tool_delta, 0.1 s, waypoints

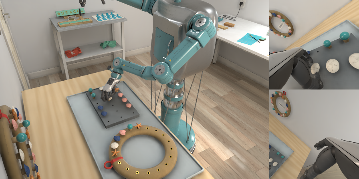R -225 285 1232, 0 100 0, -90 0 -45, 96, tips 15 -12 123, 21 106 124, 4 106 125. L -154 786 1027, -1 100 -1, 53 2 85, 25, tips 16 -19 106, 16 -75 107, 7 -43 74. Base. Camera 820, 0 57 82, 100 0 0

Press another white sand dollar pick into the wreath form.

R500500500500501500500 L500501503499500499491t501492500i501508500m500500500 B501501500
